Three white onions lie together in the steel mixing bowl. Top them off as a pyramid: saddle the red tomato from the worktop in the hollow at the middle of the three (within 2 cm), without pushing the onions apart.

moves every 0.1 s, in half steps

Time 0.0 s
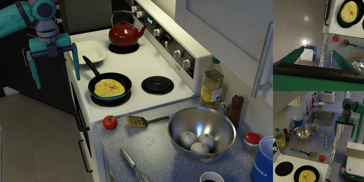C538 R425660468500600500594500534128e345615419

R500500500500500500460
R511508506500500500460
R528520517500500500460
R546536530
R555548537
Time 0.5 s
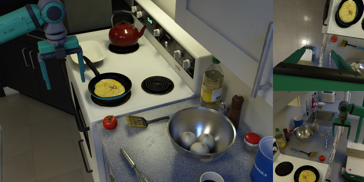C538 R431666472500600499594500534098e350617423

R563560540500500500473e550526541
R566568543e554530541
R566574543502500499500e554538541
R563580542e553544537
R563584540e552544536
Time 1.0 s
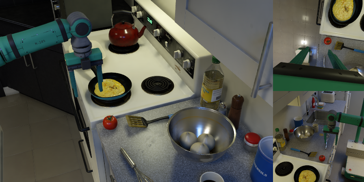C538 R448685483499600499594501534086e364626434

R560586539e553546531
R554588535e549550528
R549592533e546552525
R541588527e538550520
R529580521e527546515
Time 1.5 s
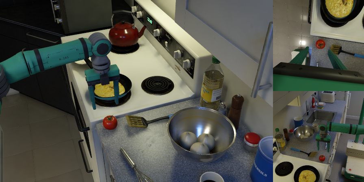C538 R461708491499600499594501534086e378639441

R518564514e514536509
R511550506
R505530502
R501514502
hold
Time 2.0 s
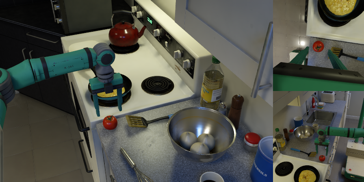C538 R463718493500600500594500534086e380646443

hold
R500514500500500500497
R498532501500500500496
R498550501500500500497
R500558500e498528501
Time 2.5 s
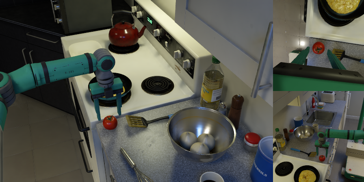C538 R463726493500600500594500534080e380650443

R500554500500500500497e498524501
R500544500e498522501
R500532500e500516500
R502520499
R502510499
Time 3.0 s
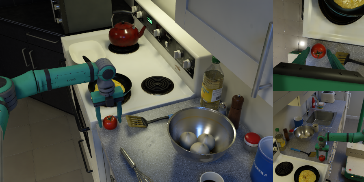C538 R463735493500600500594500534077e380654444

hold
hold
R498500501500500500497
R498500501500500500496
R498500501500500500497
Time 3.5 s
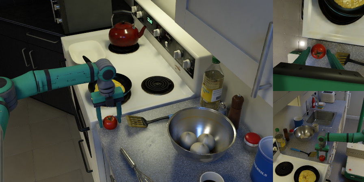C538 R463735493500600500594500534071e380655444

hold
R500500500500500500497
hold
R500500500500500500497
hold
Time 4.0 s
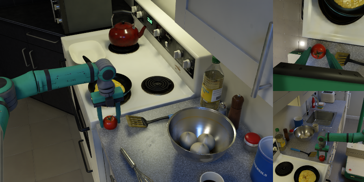C538 R463735493500600500594500534065e380655444

R500498500500500500497
hold
R500500500500500500497
hold
hold
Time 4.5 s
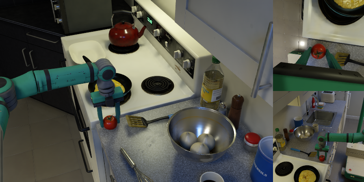C538 R463735493500600500594500534062e380655444

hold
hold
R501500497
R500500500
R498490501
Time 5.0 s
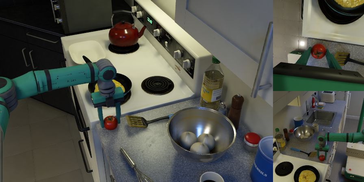C538 R463735493500600500594500534062e381655443

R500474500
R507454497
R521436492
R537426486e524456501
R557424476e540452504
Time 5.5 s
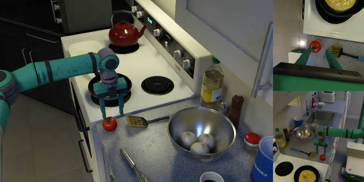C538 R469720491500600500594500534065e383648444

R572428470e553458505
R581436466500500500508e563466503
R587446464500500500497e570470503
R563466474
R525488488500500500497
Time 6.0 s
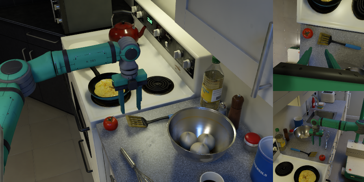C538 R487707483499600500594500534054e398639445

R502498499
R500500500
hold
R498500501500500500527
R485508506
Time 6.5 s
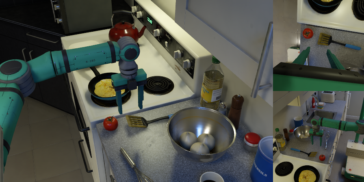C538 R487707483500600500594500534082e398639445

R466520511
R445530519
R436536523
R427542526e440520495
R425548527e441522493
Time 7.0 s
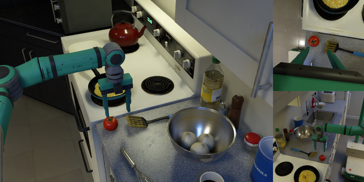C538 R471716489500600500594500534081e387644444

R441560520500502500500e455530494
R466568511e473538497
R488568502e489536500
R494556502e496530501
R497542503e498524501
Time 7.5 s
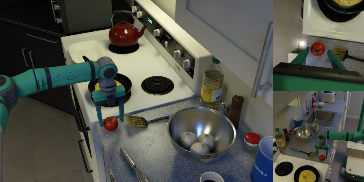C538 R465733491500600500594500533081e381653443

R495528504e497516499
hold
R497504499
R499500498
R506500498500500500497
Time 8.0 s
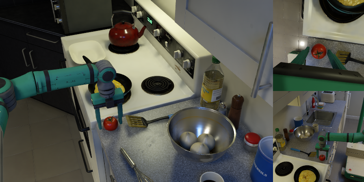C538 R463735491500600500594500534081e380655443

hold
R503500501500500500497
R500500500
R502500499500500500497
R500498500
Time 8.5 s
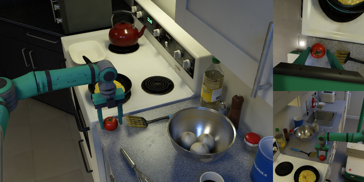C538 R465735491500600500594500534073e381655444

R498498501500500500497
hold
R500500500499500498497
hold
R500500500500500500497
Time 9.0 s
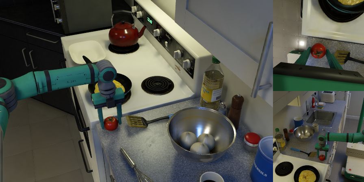C538 R464735491501600500594500534064e380655443

R500500500
R500500500500500500497
hold
hold
hold
R500482500
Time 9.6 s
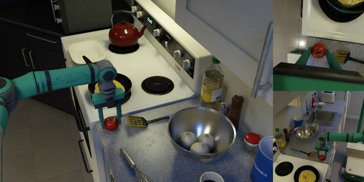C538 R464735491500600500594500534063e380655443

R504460499
R511440496e509464501
R522428489e518456502
R541418484e531454503
R560418477e545456504
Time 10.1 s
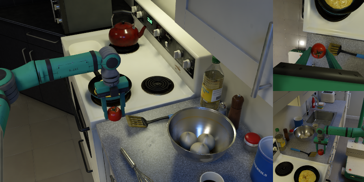C538 R471717488500600500594500534063e383647444

R572426470e557458504
R581436466e565464503
R589448464e574472502
R593456462e579478499
R596464461e583482498
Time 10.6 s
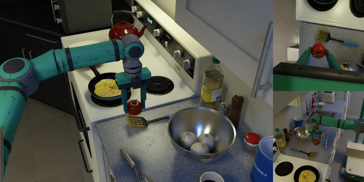C538 R494703479500600500594500534063e401638444

R600472459e586486495
R600480459e589490491
R600484459e590494489
R600490459e592496484
R602494459e593500479
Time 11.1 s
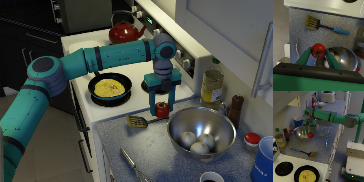C538 R520699468500600500594500534063e425635442

R602500459e595504474
R600506459e595506470
R598514460e596512465
R594518461e593516462
R581526466e581518465
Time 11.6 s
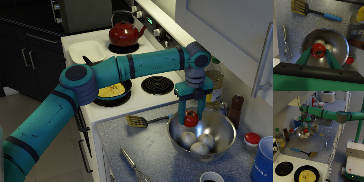C538 R546702458500600499594501534063e451638433

R565530475
R541530484
R522528491
R507516497
R504506499
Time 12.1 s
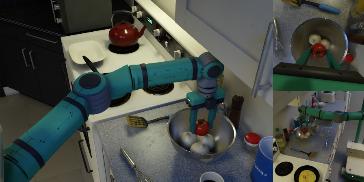C538 R554708454500600500594500534063e461643428

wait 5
R498496501
hold
hold
R500500500
hold
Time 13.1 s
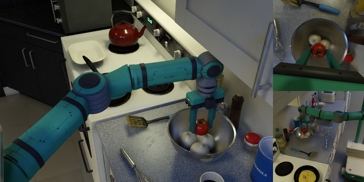C538 R554708455500600500594500534063e461643429

R501510502
R501528502
R503538501
R501536502
R501526502
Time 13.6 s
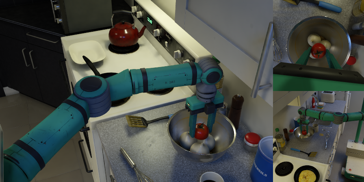C538 R555715455500600500594500534063e461647429

R500518500
R500510500
hold
hold
hold
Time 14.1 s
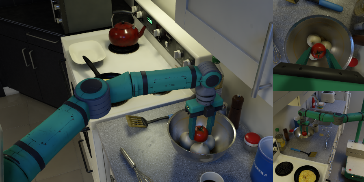C538 R555718455500600500594500534063e461648429

R500500500500500500515
Re501492497
hold
hold
R500498500
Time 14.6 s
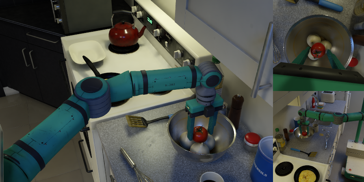C538 R555718455500600500594500534078e461647429

R500482500
R499464498500500500520
R497446499
R490434497
R471434486
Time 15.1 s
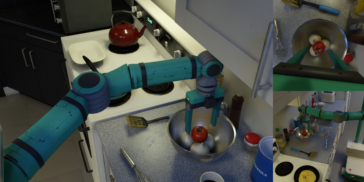C538 R553705455500600500594500534098e461642429

R451442472e441458525
R434460461e421464535
R425480460e413476536
R422492459e416486532
R428494459e428488524
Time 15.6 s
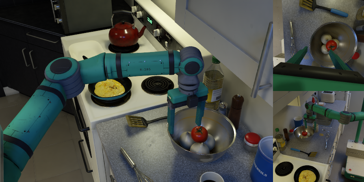C538 R535698445501600501594499534098e440634437

R441496465e442490516
R453498473
R473498485
hold
hold
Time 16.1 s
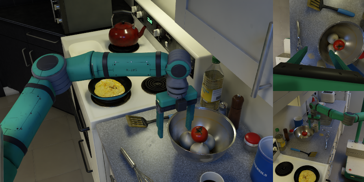C538 R527697440500600500594500534098e430633440

hold
hold
hold
R502502499
hold
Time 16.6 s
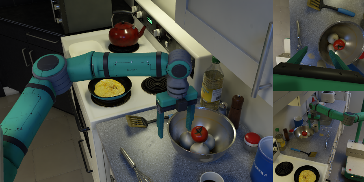C538 R528697440500600500594500534098e431633440

R500500500
hold
hold
hold
hold
